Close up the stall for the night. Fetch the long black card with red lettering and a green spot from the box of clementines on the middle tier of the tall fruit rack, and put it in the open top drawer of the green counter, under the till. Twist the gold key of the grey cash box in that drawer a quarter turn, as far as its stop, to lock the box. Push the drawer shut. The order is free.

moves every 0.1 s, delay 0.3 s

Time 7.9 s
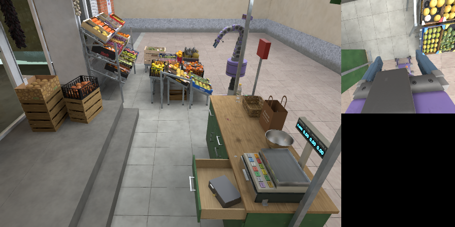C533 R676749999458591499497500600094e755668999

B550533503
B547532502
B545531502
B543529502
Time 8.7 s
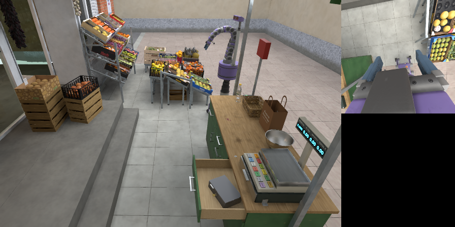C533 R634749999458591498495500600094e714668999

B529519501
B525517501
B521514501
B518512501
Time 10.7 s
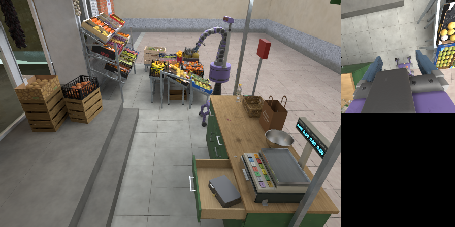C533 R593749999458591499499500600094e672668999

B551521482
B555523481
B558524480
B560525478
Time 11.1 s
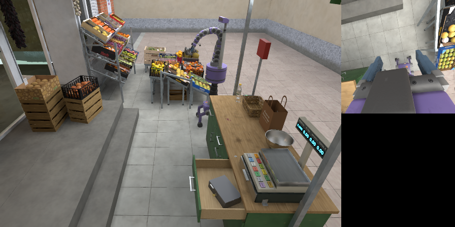C533 R573749999458591501504500600094e652668999

B562526478
B564527477
B567527476
B567528476
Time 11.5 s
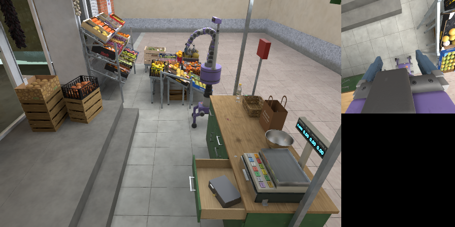C533 R547749999458591504510500600094e625668999

B568528476
B569529476
B570529476
B569529475
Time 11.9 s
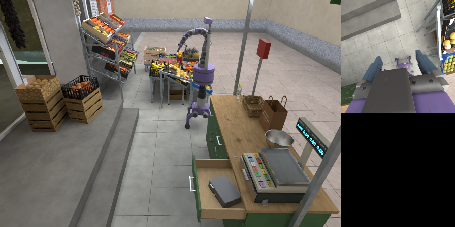C533 R518749999458591507517500599094e595668999

B568528476
B567528476
B567527476
B565527477
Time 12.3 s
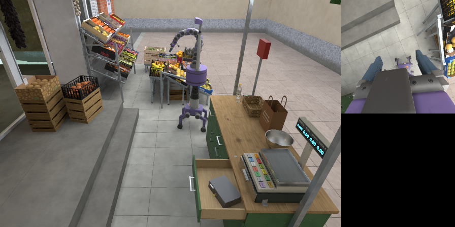C533 R488749999459591510524500597094e564668999

B563526478
B560525479
B558524479
B555523480
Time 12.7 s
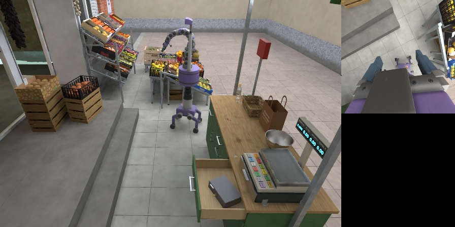C533 R459749999460591513531500595094e534668999

B552522482
B549521483
B544519484
B540517485
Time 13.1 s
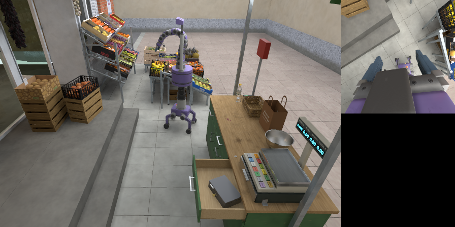C533 R432749999461591516537500593094e508668999

B537515487
B532514489
B527512490
B523510492
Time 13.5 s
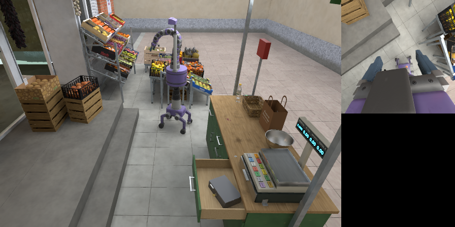C533 R415749999461591518541500591094e490668999

B519508494
B514506495
B508503497
hold
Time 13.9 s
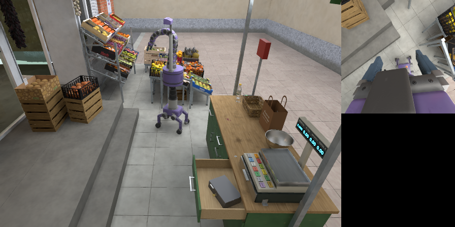C533 R405749999462591518544500590094e478668999

hold
hold
hold
hold
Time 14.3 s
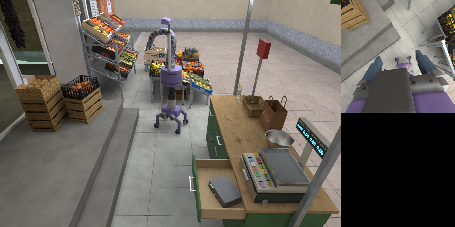C533 R402749999462591519544500590094e476668999

hold
hold
hold
B501500498
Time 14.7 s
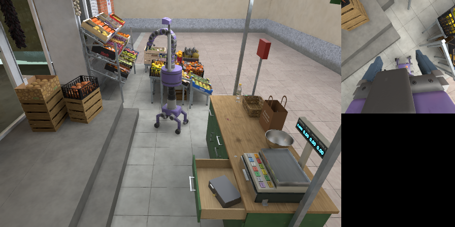C533 R403749999462591519544500590094e476668999

B506502492
B514505482
B522507471
B529509462
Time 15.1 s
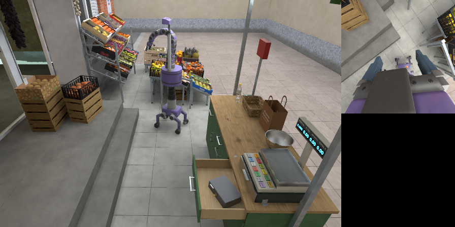C533 R403749999462591519545500589094e475668999

B537511453
B543513445
B549514437
B553515431
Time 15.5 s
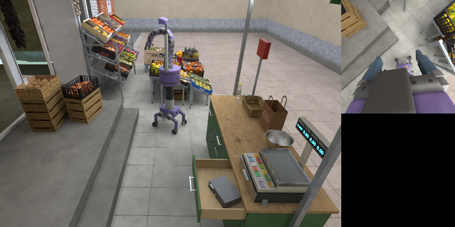C533 R396749999464591523554500584094e465668999

B557515426
B560516423
B562516420
B562517419
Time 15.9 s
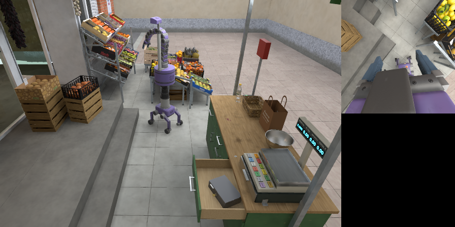C533 R388749999470591530570500571094e446668999

B562516420
B561516422
B558516424
B554515429
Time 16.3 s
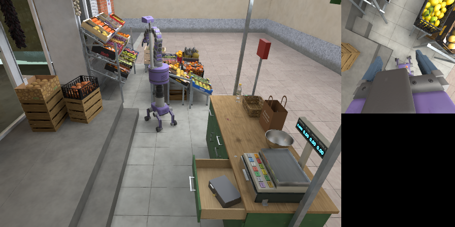C533 R385749999478591536585500552094e428668999

B551514434
B546513441
B539512449
B533510457
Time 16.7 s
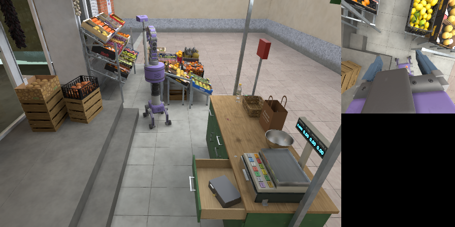C533 R390749999487591540595500530094e417668999

B526508465
B517506476
B510504487
hold
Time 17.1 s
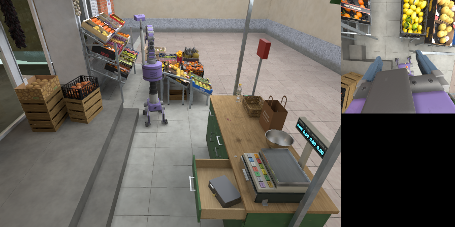C533 R395749999492591541598500519094e412668999

hold
hold
hold
hold
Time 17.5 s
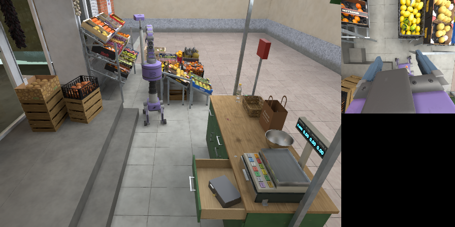C533 R396749999493591542599500517094e411668999

B502502501
B510508506
B522518513
B532528519
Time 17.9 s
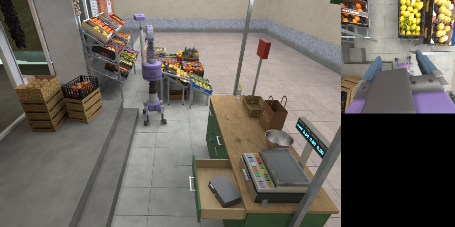C533 R396749999492591542598500517094e410668999

B538534523
B539535524
B535531521
B528523517
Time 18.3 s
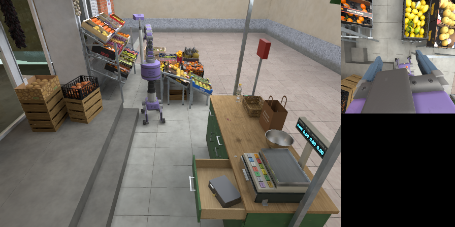C533 R379749999490591541597501522094e395668999

B516512510
B506502505
B506498507
B513498516
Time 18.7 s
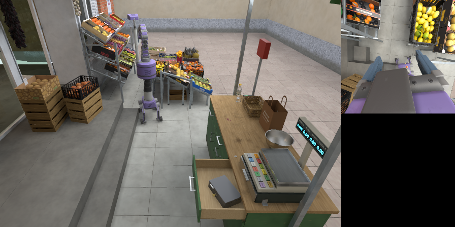C533 R356749999489591541596499527094e381668999

B521499526
B528500535
B535501543
B541501551
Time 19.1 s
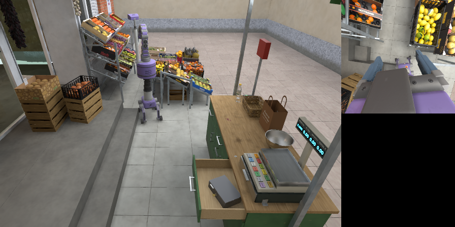C533 R355749999486591540595501531094e381668999

B547501558
B552500563
B557500569
B561500574
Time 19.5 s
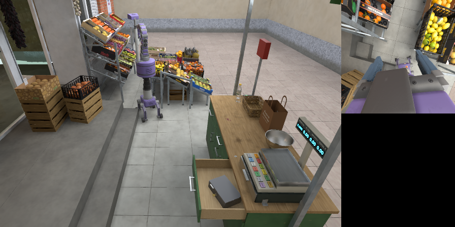C533 R333749999481591538589500545094e370668999

B563500577
B566501581
B567502583
B567502582
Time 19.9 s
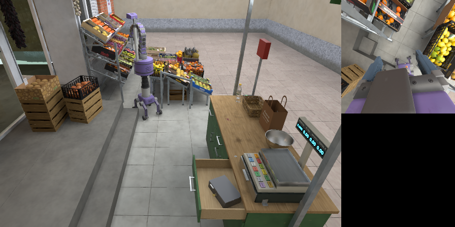C533 R300749999473591533577500563094e352668999

B567501581
B566501580
B563501578
B561501575
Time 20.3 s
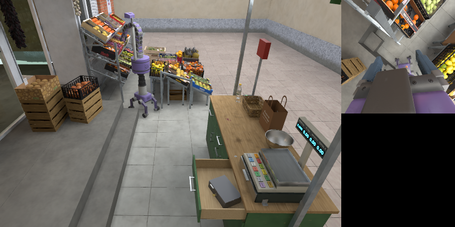C533 R261749999466591525559500581094e327668999

B557500570
B553500564
B548500559
B542500552
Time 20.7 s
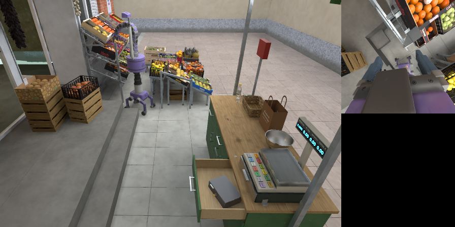C533 R226749999461591517540500592094e302668999

B536500544
B530500537
B523499528
B515499519
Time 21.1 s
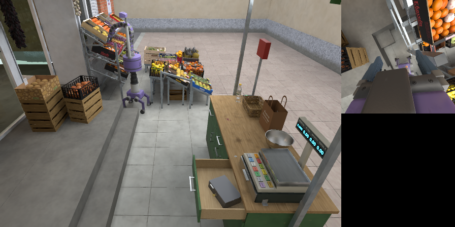C533 R203749999459591510524500597094e283668999

B508499510
hold
hold
hold
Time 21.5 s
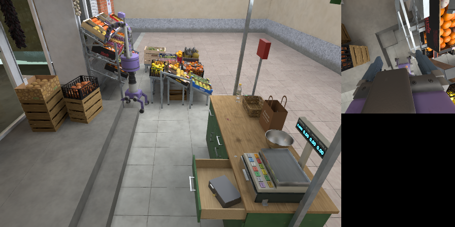C533 R195749999458591508518500598094e276668999

hold
R503499505500499500484
R506498510501498501500
R509497517501497501500
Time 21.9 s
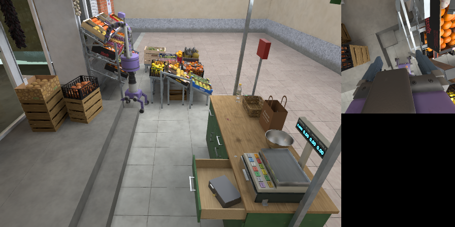C533 R195749999458591508518500598094e275668999

R511497523501496501500
R514498531502495502500
R517498537503494503500
R521497544503493503500
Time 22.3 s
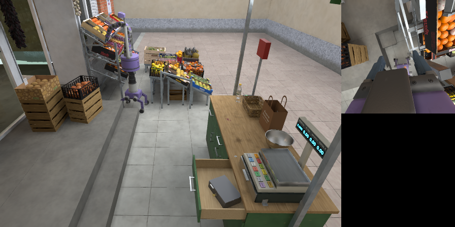C533 R198748999456590506513499599078e279668999

R522497548503492502500
R523497551503492502500
R523497551504492503500
R522497550504492503500
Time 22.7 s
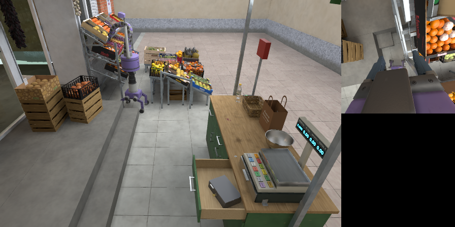C533 R205748999452588505503496600078e289671999

R521498549504492502500
R516502549504492502500
R510505548504491503500
R504510545504491503500
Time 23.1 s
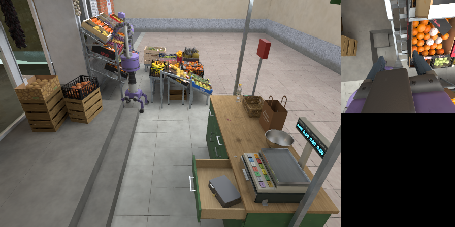C533 R214747999447585503490491599078e301678999

R498514545504491503500
R491519542504491503500
R484522541505491503500e480522533
R480526539505490503500e472518531
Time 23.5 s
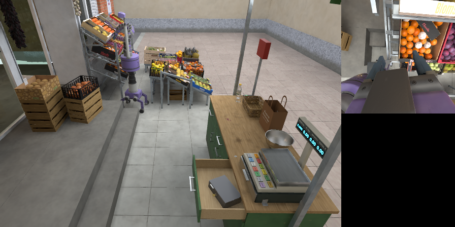C533 R216751999443582499477485596078e304688999

R478526539505490503500e467515529
R477528538505490504500e464518529
R477528538505491504500
R478526537505491504500
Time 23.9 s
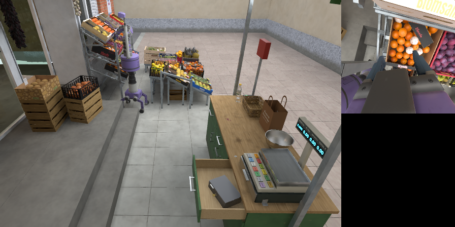C533 R209762999439579494464479591078e293697999

R478524534505491503500
R479522531504492503500e457518522
R482519526503493503500e462516521
R484520526503493503500e462524520
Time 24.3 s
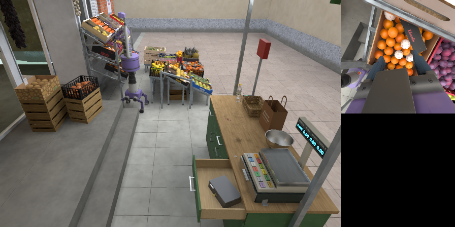C533 R199776999436576489452471583078e277710999

R482517524504493503500e464526520
R483516523504494502500e468525521
R486516521503494502500e472529521
R487514520503495503500e475534519
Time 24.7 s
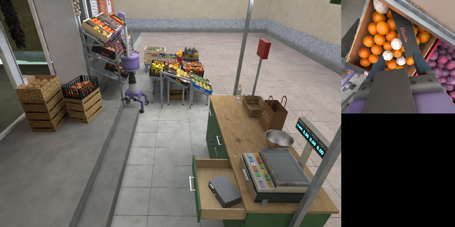C533 R192785999434574486445466576078e261718999

R489511515502495503500e481533516
R492507510502497502500
R496503504501498501500
hold
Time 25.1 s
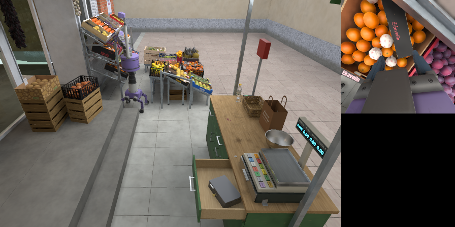C533 R187791999433573483441462571078e251731999

hold
R501497499
R501498499
R499501499
